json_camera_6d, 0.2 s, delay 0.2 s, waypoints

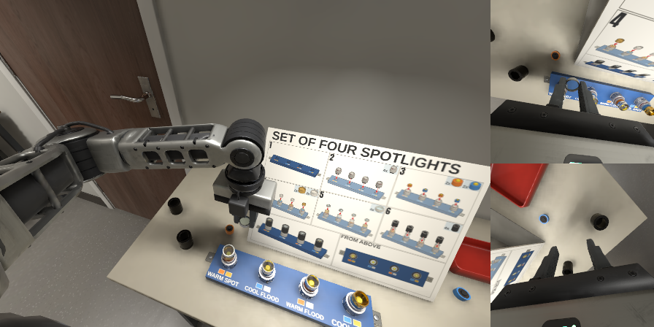R 462 262 300, 0 74 67, 52 57 -63, 54. L -1 125 441, 0 74 67, 95 22 -24, 25. Base. Camera 508, 0 -74 -67
{"right": {"position": [0.462, 0.262, 0.300], "rotation": [0.853, -0.351, 0.386, 0.522, 0.572, -0.632], "gripper": 0.054}, "left": {"position": [-0.001, 0.125, 0.441], "rotation": [0.324, -0.636, 0.701, 0.946, 0.219, -0.239], "gripper": 0.025}, "base": [0.000, 0.000, 0.000]}

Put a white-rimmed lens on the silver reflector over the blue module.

{"right": {"position": [0.462, 0.262, 0.300], "rotation": [0.858, -0.344, 0.383, 0.514, 0.570, -0.641], "gripper": 0.054}, "left": {"position": [0.042, 0.173, 0.391], "rotation": [0.331, -0.633, 0.700, 0.944, 0.222, -0.245], "gripper": 0.019}, "base": [0.000, 0.000, 0.001]}
